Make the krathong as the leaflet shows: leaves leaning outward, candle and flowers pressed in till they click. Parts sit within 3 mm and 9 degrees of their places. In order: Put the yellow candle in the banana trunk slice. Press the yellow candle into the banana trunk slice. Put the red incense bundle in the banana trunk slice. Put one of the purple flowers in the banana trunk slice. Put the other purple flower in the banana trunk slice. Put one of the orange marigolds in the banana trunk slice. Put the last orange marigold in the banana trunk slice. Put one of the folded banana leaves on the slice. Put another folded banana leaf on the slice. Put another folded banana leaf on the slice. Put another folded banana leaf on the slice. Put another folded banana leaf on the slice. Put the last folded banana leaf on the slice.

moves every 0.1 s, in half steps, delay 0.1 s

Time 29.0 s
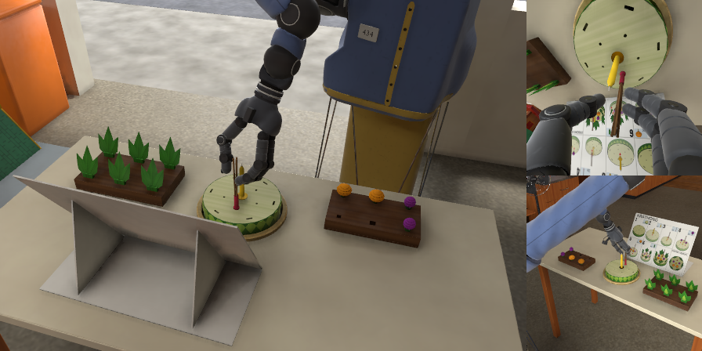C537 R488646454463588470578512439030t500473676i515526678m485525678e460517551

R546480493504500496500
R570494489504500496500
R590504486504500494500e539500453
R602510484504500492500e545504449
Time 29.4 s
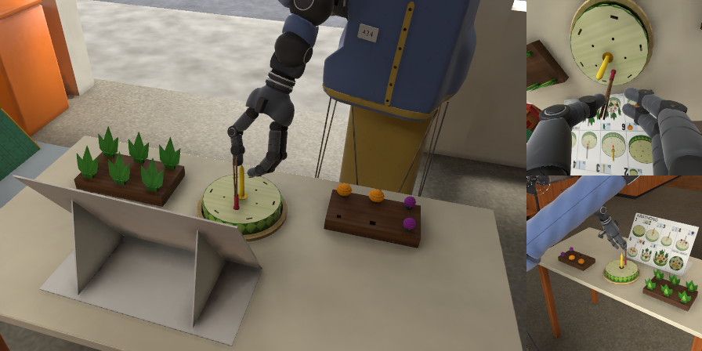C537 R495641453465589471579511439030t500473676i515526678m485525678e464514548

R608512486504500490500e545510447
R608516486504500490500e543516445
R608516484504500490500e543518445
R606516484504498490500e545522445
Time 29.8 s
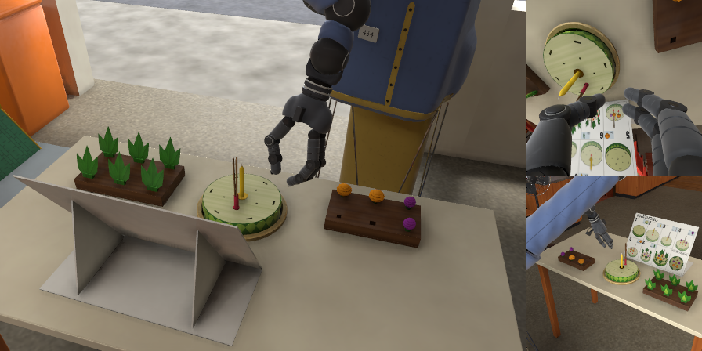C537 R520644449471592474579508439030t500473676i515526678m485525678e475515537

R608516484504498490500e545522447
R608516484504498490500e547524449
R606516486506500490500e547526451
R606516484504500490500e549526451
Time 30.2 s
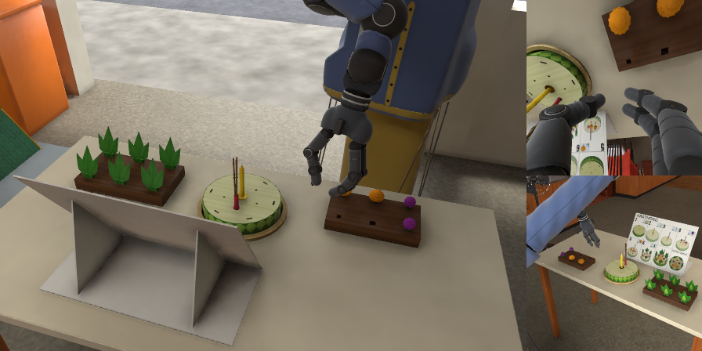C537 R542648445477595477580504440030t500473676i515526678m485525678e486518525

R608516484504498492500e555526451
R608516484502498494500e563526451
R608518486e569524451
R604518486e573524452
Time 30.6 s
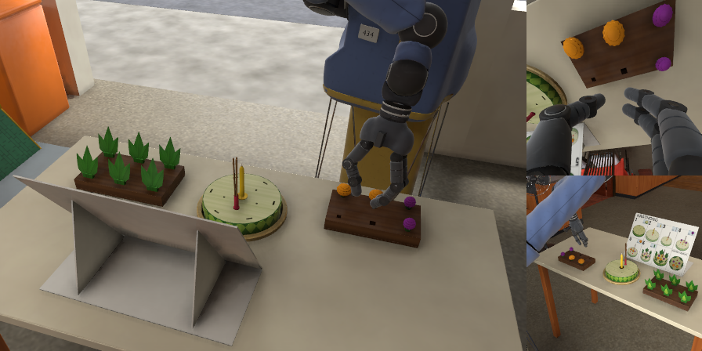C537 R565652441483596480580502441030t500473676i515526678m485525678e499523514

R590520488e567524461
R572518490e555522469
R548516493e536518477
R528512497
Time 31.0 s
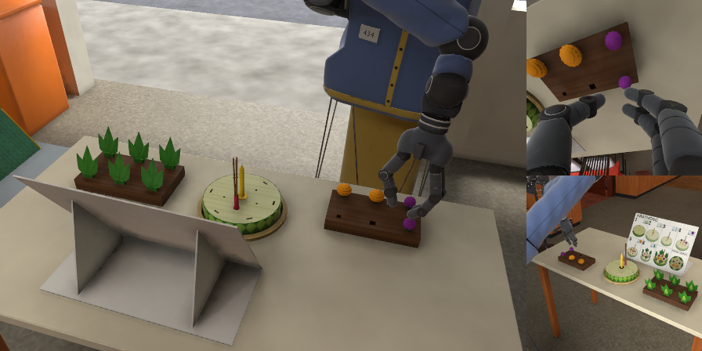C537 R582657438483596480580502441030t500473676i515526678m485525678e515527506

R512506500
hold
hold
hold
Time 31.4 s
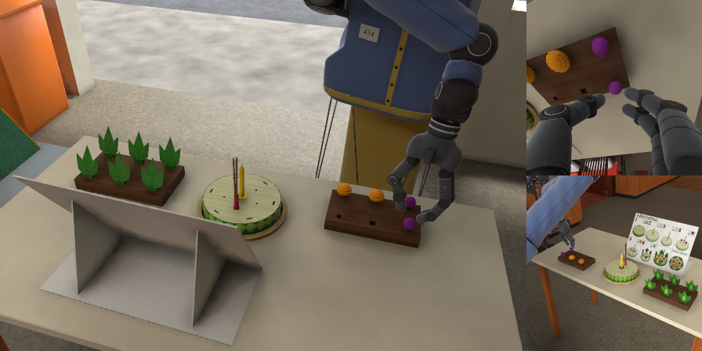C537 R588659437483596479580501441030t500473676i515526678m485525678e518528504

R502508504502500498500t500498500i500502500m500502500
R500518504
R500528502502500498500t500498500m500502500
R500532502
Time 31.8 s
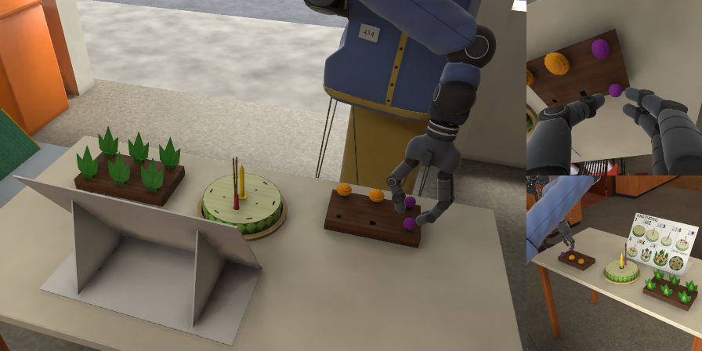C537 R588661438484597480580501441032t500472677i515527678m485526678e517530503

R502530502
R502522502
R502510502
R502502502
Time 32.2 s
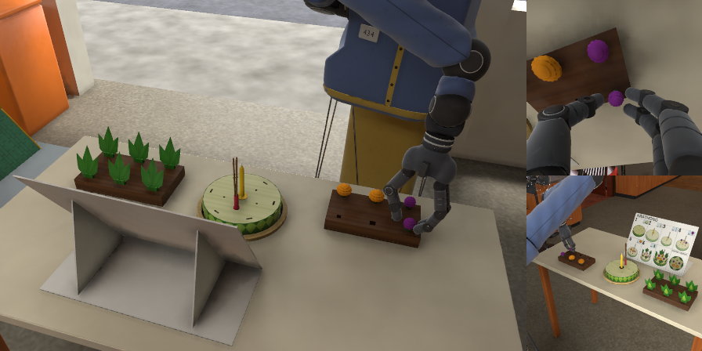C537 R588667438485597481580501441034t500471677i515528678m485527678e516535501

hold
hold
Rt500505500i500495500m500494500
hold
Rt500505500i500495500
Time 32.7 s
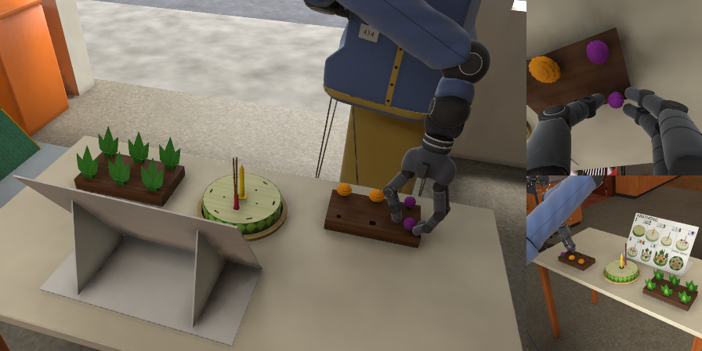C537 R588668438485597480580501441030t500473677i515526678m485525678e516535501

Rt500505500i500495500m500494500
Rt500505500i500495500m500494500
Rt500505500i500495500m500494500
Rt500505500i500495500m500494500
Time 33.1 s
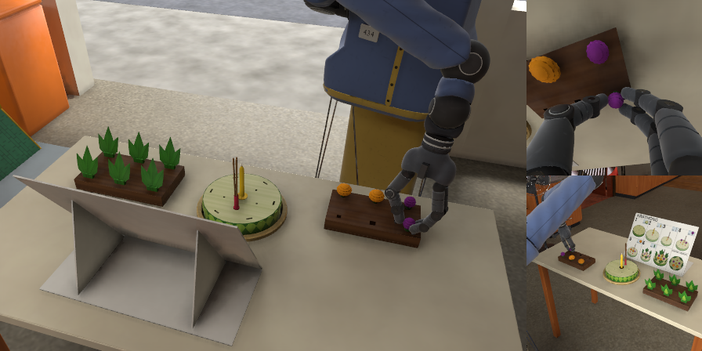C537 R588668438485597481580501441018t500479677i515520678m485518678e516535501

Rt500504499i500497499m500496499
Rt500513495i500490496m500490496
Rt500521490i500484493m500484492
R502494502t500523488i500482492m500482491
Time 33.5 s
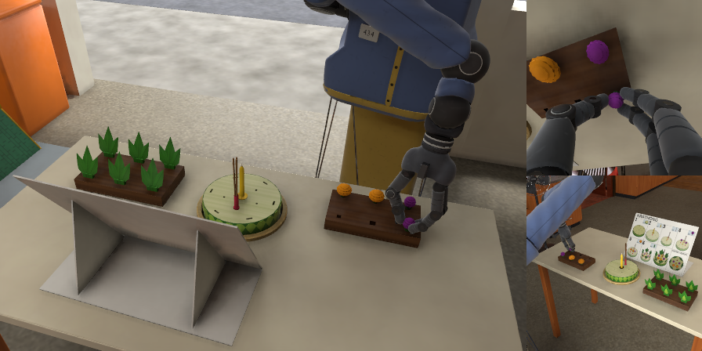C537 R588668438485597481580501441014t500481677i515518678m485516678e516535501

R502486502t500524489i500481493m500481492e502492504
R502478500e500484508
R502470500
R500466502
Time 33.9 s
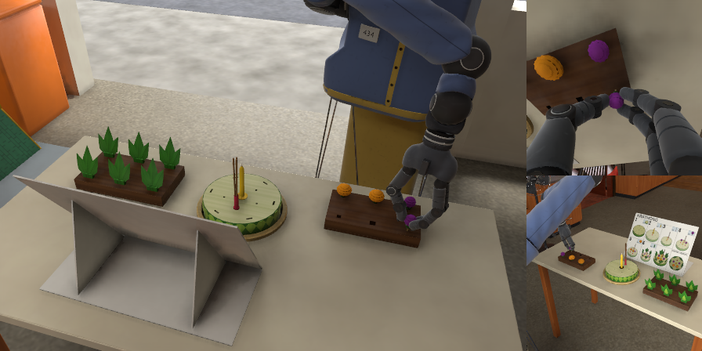C537 R588666438485597480580501441013t500482676i515518678m485516678e516533502

R500470502
R502478502
hold
R502496500
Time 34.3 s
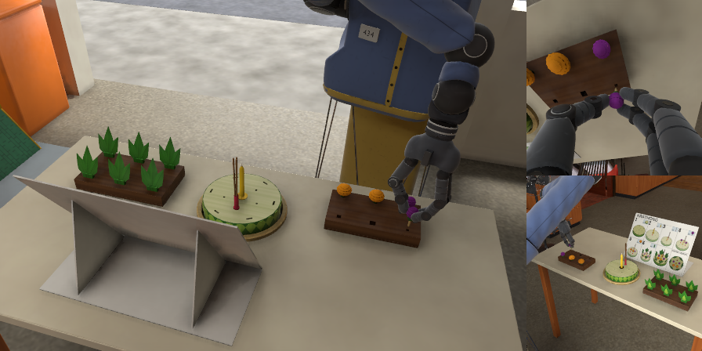C537 R588660438485597480581501441013t500482676i515518678m485516678e516529504

hold
hold
R490488504500502500500
R474480507500506500500
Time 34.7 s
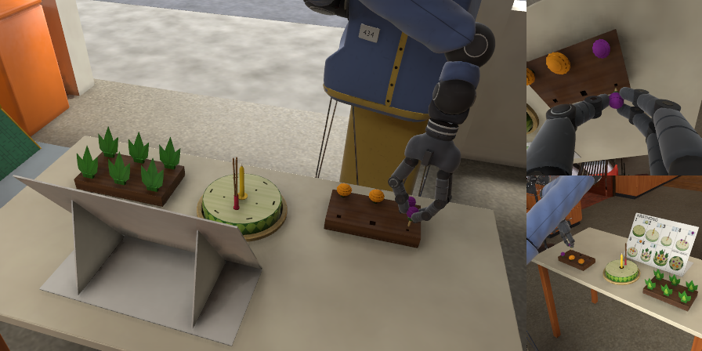C537 R588660438485597481580501441013t500482676i515518678m485516678e516529504

R450478511500512500500
R430484515500516500500e448492523
R412488518502520498500e435494529
R402492520502524498500e425498534
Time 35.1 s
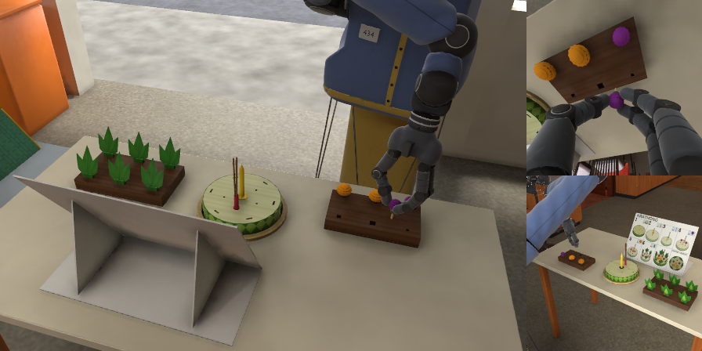C537 R577656440484597481576500434013t500482676i515518678m485516678e508527508

R396494522500526500500e423502536
R396494522500526500500e425504538
R398496522502524500500e427504540
R398496520500524500500e429506542
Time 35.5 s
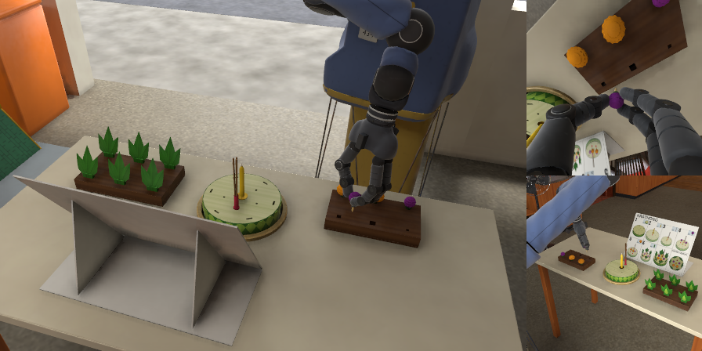C537 R553655445482597485561499420013t500482676i515518678m485516678e492526516

R400494520500524500500e431506541
R398494520500524500500e433506543
R396494520500526500500e437506545
R400496520500526500500e439510547
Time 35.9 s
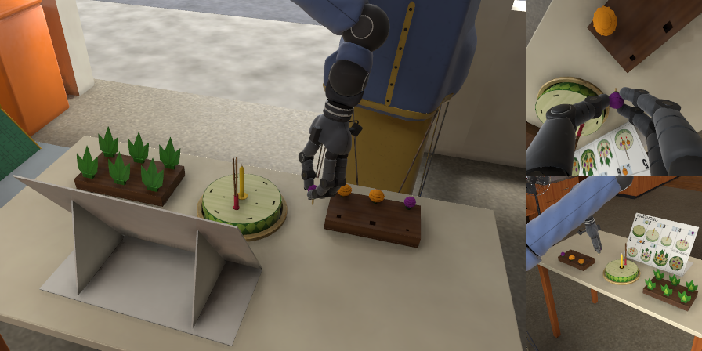C537 R530654450481597488545498411013t500482676i515518678m485516678e476527526

R402496520500524500500e441510547
R402498520500522500500e445510545
R416500518500520500500e455512537
R434506513500516500500e465514529
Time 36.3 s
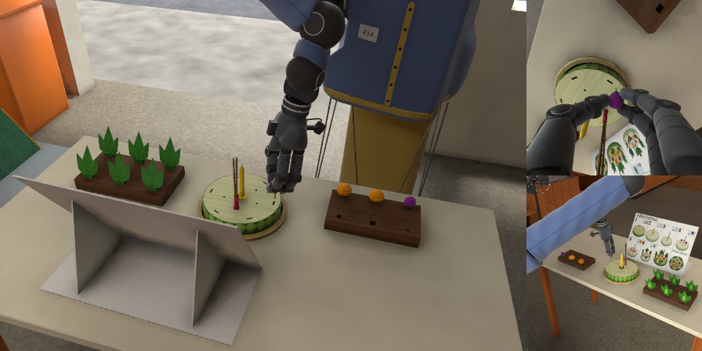C537 R511654454480598491531498405013t500482676i515518678m485516678e464528537

R460512509
R482514504500504502500
R496508502
hold
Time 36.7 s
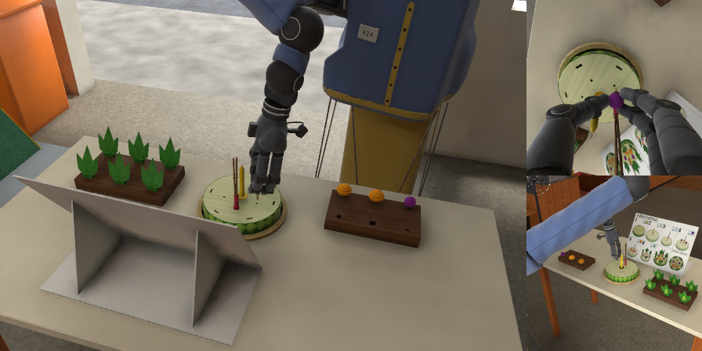C537 R501657456480598493523497403013t500482676i515518678m485516678e458530542

hold
R502500504502500502500
R502504504504500504500
R502508502
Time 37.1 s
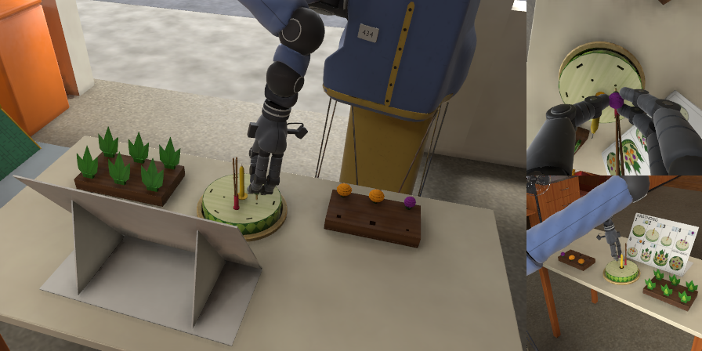C537 R500657456479597494523499403013t500482676i515518678m485516678e459530541

R502510500
R502512500
R502514500
R502516502
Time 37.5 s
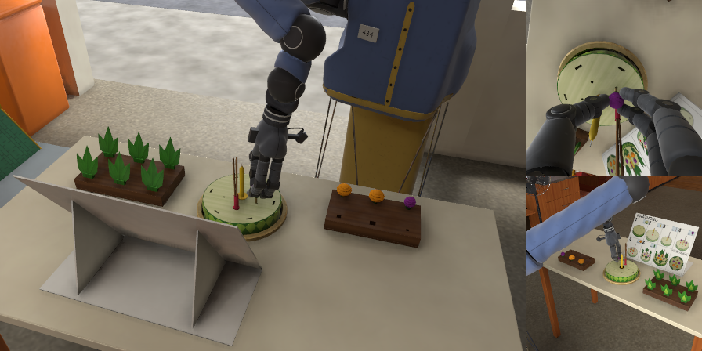C537 R500660456478597495523500403013t500482676i515518678m485516678e459532539

R502516502
R502516502
R502516500
R502516500
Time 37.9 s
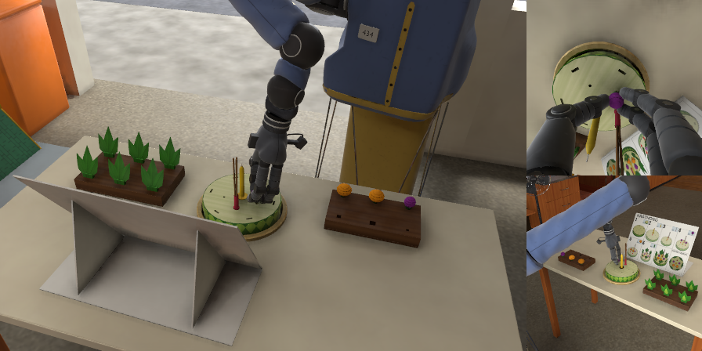C537 R500664456478597494523500403013t500482676i515518678m485516678e459535538

R502516502
R502520502e498514492
R500526502e498516492
R500526502e498518492
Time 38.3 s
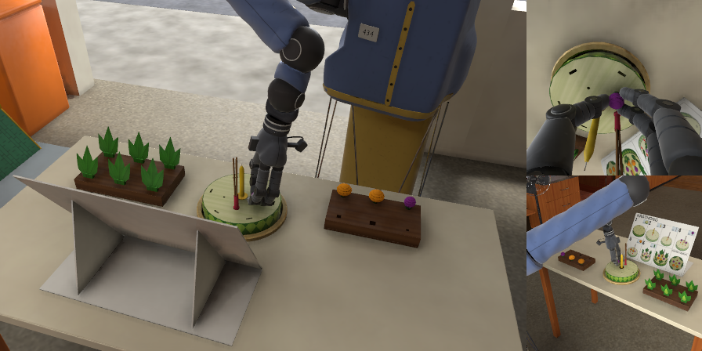C537 R500666456478597494523499403012t500482676i515518678m485516678e459536537

hold
hold
R500514502
R500504502
R500498502
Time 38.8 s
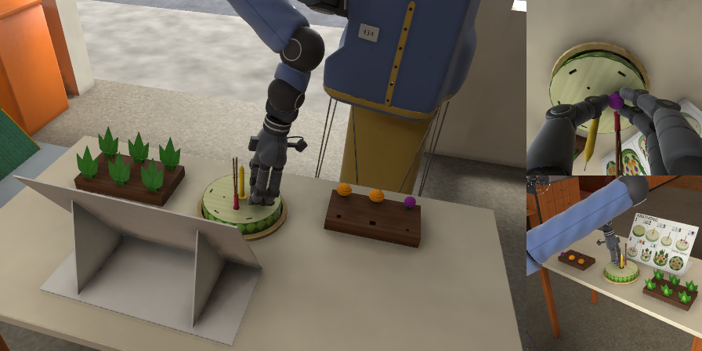C537 R500666456478597494523499403012t500482675i515518678m485516678e459536537

R500492502
hold
hold
hold
R502496502t500512495i500490496m500490496
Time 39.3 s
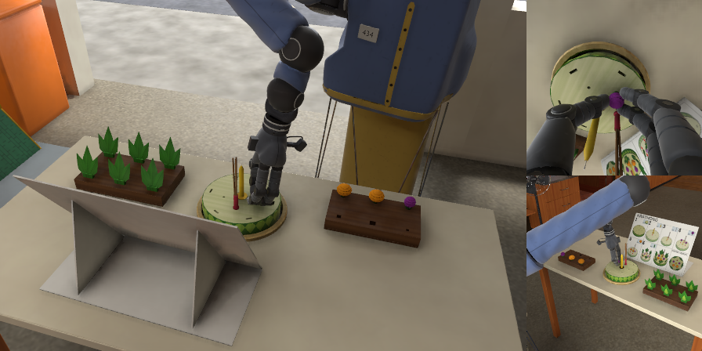C537 R500665456478597494523500403013t500482676i515518678m485516678e459535538

R502500502t500499500i500499500m500499500
Rt500498500i500501500m500501500
Rt500497500i500502500m500502500
Rt500497500i500503500m500503500
Rt500494500i500505500m500507500
Ri500505500m500507500
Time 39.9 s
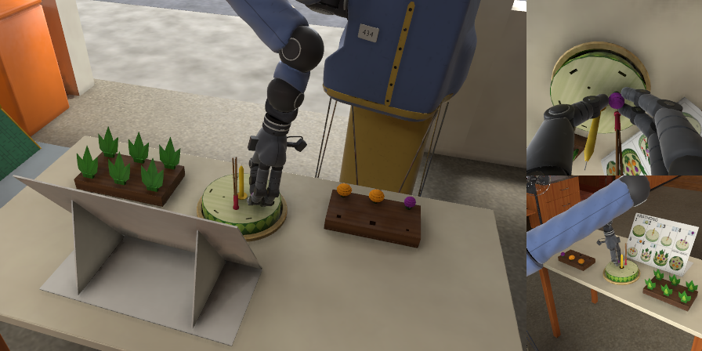C537 R500666456478597494523500403019t500479676i515521678m485519678e458536538

hold
Ri500501500m500502500
Ri500499500
hold
R504496500t500500501
hold
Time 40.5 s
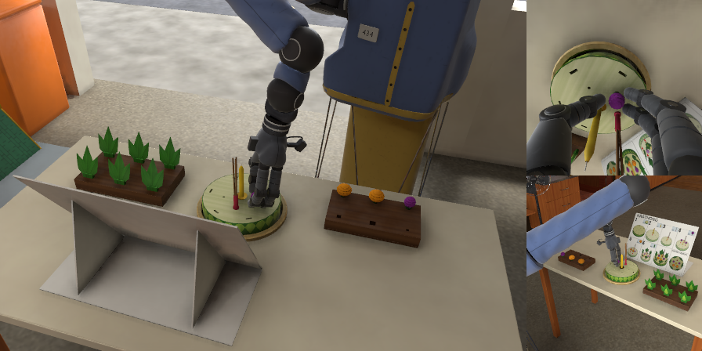C537 R500666456478597494523500403029t500474676i515525678m485525678e458536538

hold
hold
hold
R502482500
R504464500500498500500
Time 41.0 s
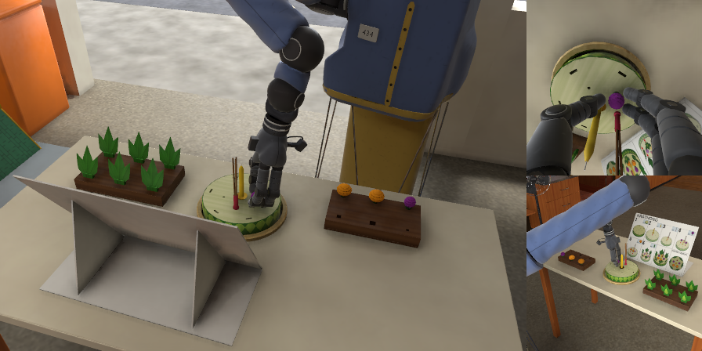C537 R500665456478597495523500403029t500474677i515525678m485525678e459536537

R514452502500494500500e508472510
R526452503500486500500e514468508
R546458501500476500500
R562472501500468500500
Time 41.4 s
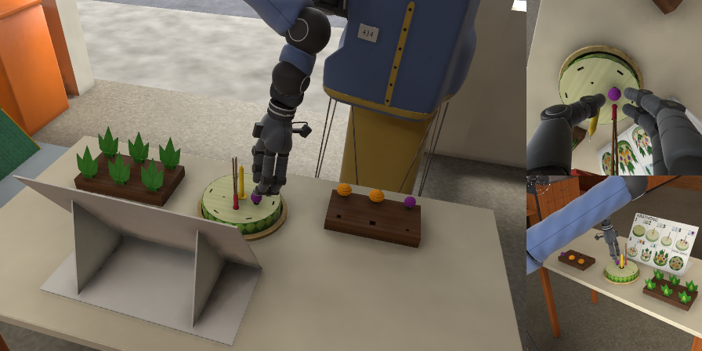C537 R504656456478597493530499405029t500474677i515525678m485525678e460529540

R574484500500464502500
R576492502500462502500
R576496502500464500500e524492481
R578498502500464498500e526492481
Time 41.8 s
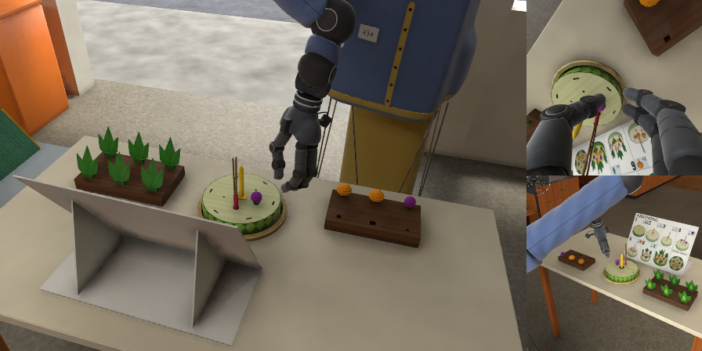C537 R517653456479597488552500414029t500474677i515525678m485525678e465526537

R578500502500464500500
R578502502500462500500
R576500502500462500500
R576500502500464498500
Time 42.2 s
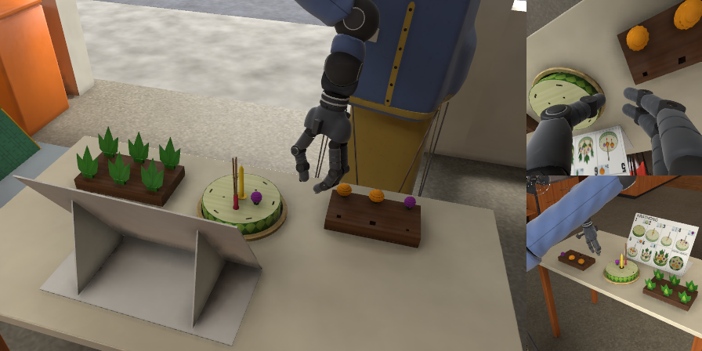C537 R535654456484597482575501434029t500474677i515525678m485525678e472524532

R578500502500464498500e526500479
R574500502500464500500e530496479
R576500502500464500500e528500479
R578500502500462500500e526504477
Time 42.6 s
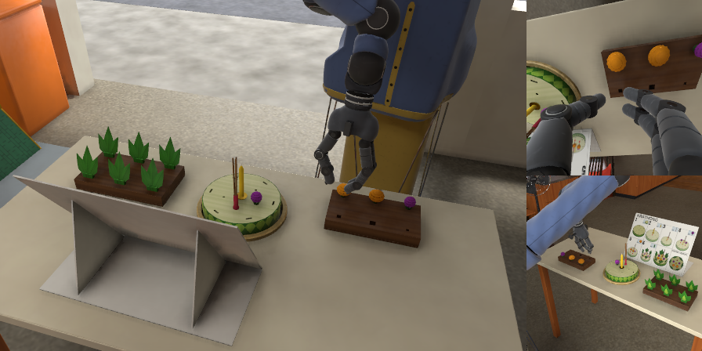C537 R549654456488597479589501454029t500474677i515525678m485525678e478523528

R578500502500462498500e526504477
R576500500498464498500e526504479
R574502502498464500500
R574502502500464500500
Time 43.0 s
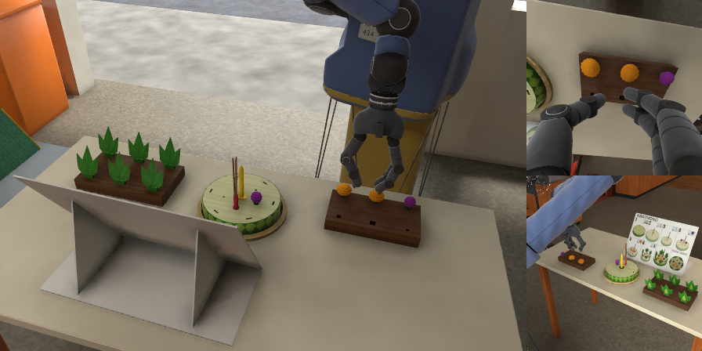C537 R568655456495597476599501483029t500474677i515525678m485525678e486522523

R576500500500464498500
R574502500500464498500e532508477
R572506502500466500500e534506477
R568506503498468500500e532510477
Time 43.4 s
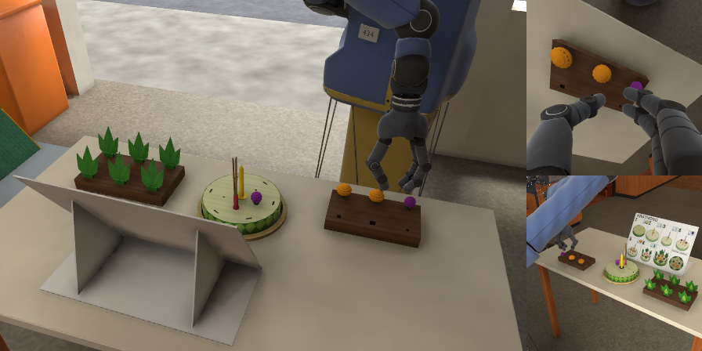C537 R581656456501597476600501507029t500474677i515525678m485525678e493523517

R552510501498480498500e520512482
R530510499500490498500e512512486
R514506502e504512492
R506500502
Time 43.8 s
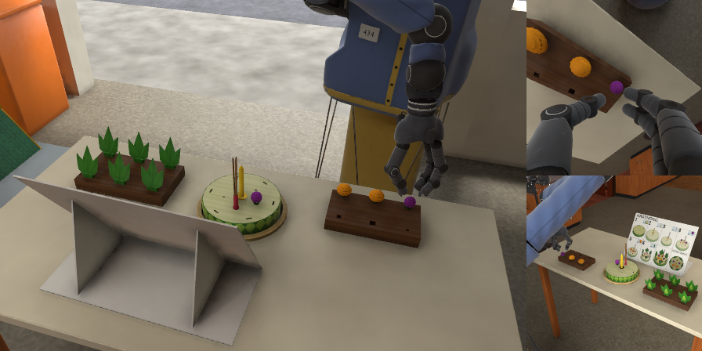C537 R593658456505597477597501524029t500474677i515525678m485525678e499524513

hold
hold
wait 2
R502500500
hold
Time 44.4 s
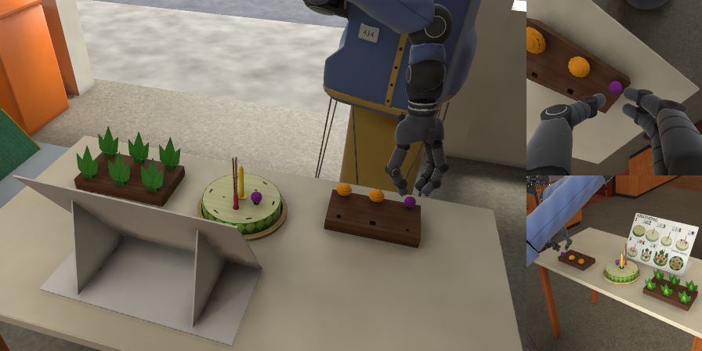C537 R593658456505597477597500524029t500474677i515525678m485525678e499525513

hold
hold
R502508500t500497500i500503500m500502500
R502520502
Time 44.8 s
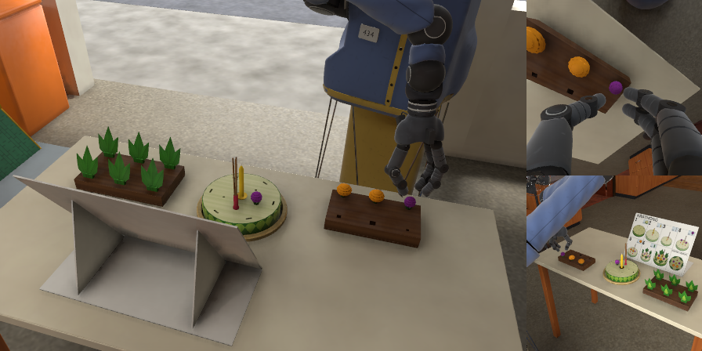C537 R593658456505597477597500524029t500474677i515525678m485525678e499525513

R502530502m500502500
R502536502
R502532500
R500524502
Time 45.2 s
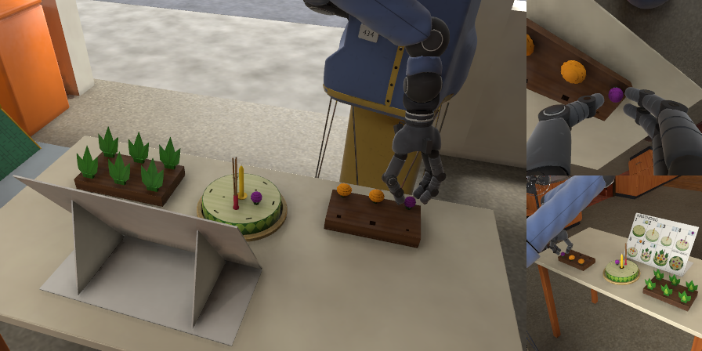C537 R593665456505597477597500524034t500471677i515527678m485527678e499529511

R502512502
hold
R502498500
hold
Rt500505500i500495500m500495500
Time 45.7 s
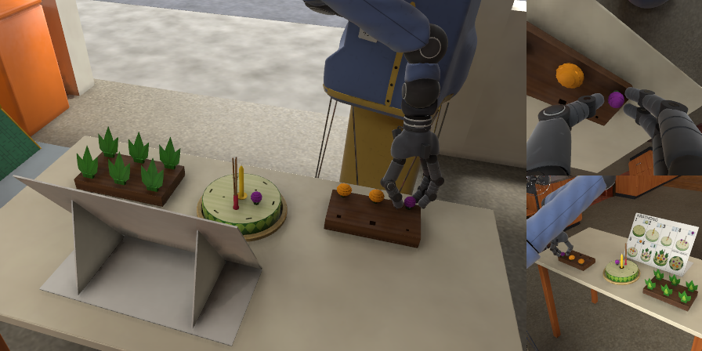C537 R592668456505597477597500524034t500471677i515527678m485527678e499532509

Rt500506500i500494500m500494500
Rt500506500i500494500
Rt500506500i500494500m500494500
Rt500506500i500494500m500494500
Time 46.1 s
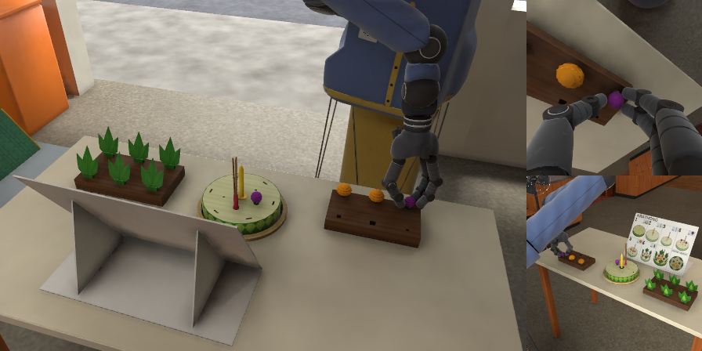C537 R592668456505597477597500524024t500476677i515522678m485522678e499532509

Rt500506500i500494500m500494500
Rt500501499i500499499m500494499
Rt500500499m500498500
Rt500511495i500490496m500493497
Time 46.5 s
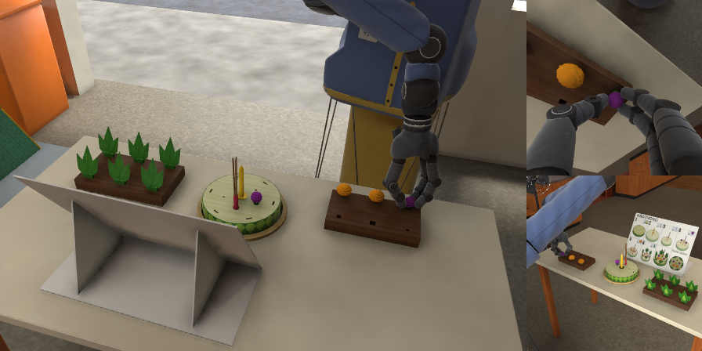C537 R592668456505597477597500524017t500479677i515520679m485517679e499532509

Rt500520492i500484495m500488495
Rt500520492i500484495
R502490502m500488495
R502482502e500488506
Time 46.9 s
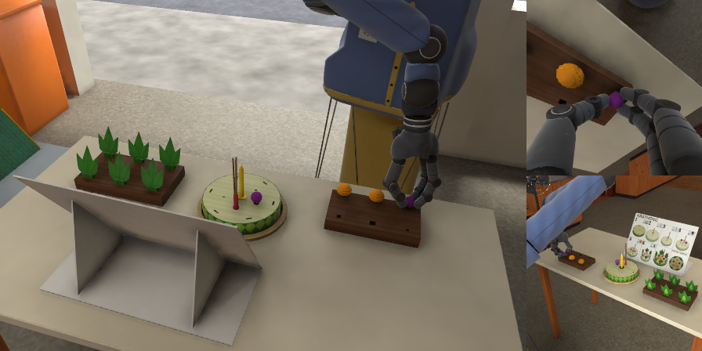C537 R592668456505597477597500524013t500481676i515519678m485516678e499532509

R502474500t500518493e500482510
R504468500
R504468500
R502474500
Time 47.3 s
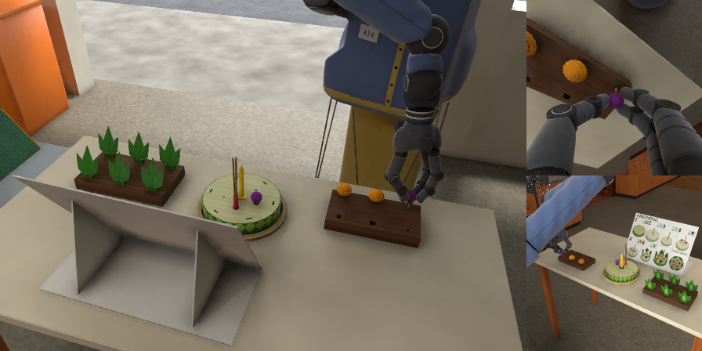C537 R593662456505597476597500524013t500482677i515519679m485516678e499528511

R502486500
hold
hold
R494488500500498500500
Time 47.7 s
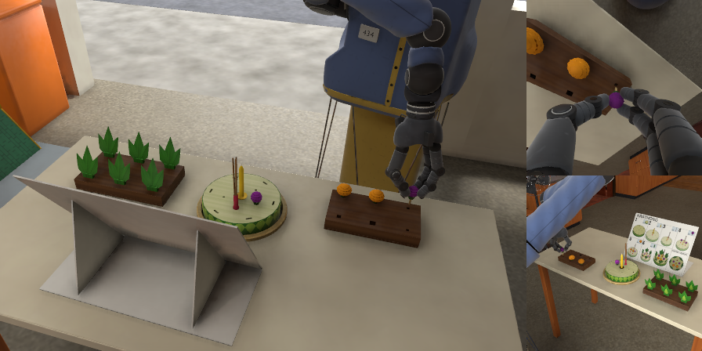C537 R592660456505597477597500524013t500482677i515519679m485516678e499526513

R480476500500494500500
R458468503500488500500
R438464503500482500500e437480547
R418460504498476500500t500519492i500483494m500487495e419478564
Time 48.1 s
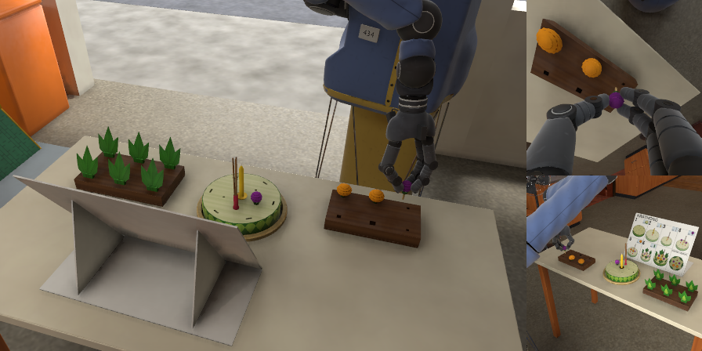C537 R588656456506597477596500528013t500482677i515519679m485516678e493524517

R406460504500472500500t500521491i500482493m500485494e412484572
R398462502500470500500t500523489i500480492m500483493e412492576
R398464502500470502500t500524489i500479492e418492574
R398464502500470502500e424494576
